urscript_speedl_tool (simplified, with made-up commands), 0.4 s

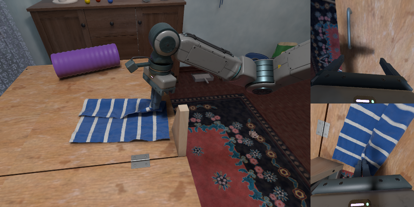R -7 375 440, -13 99 -7, -51 0 86, 2. L -116 348 -262, 0 100 0, -8 0 100, 110. Camera 1276, -1 64 77, 100 2 0

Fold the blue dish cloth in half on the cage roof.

right: speedl(in_tool([0.001, -0.002, 0.001, 0.00, 0.00, -0.01]), a=5)
right: rq_move(242)
left: speedl(in_tool([0.000, 0.000, 0.000, 0.00, 0.00, 0.00]), a=5)
left: rq_move(0)
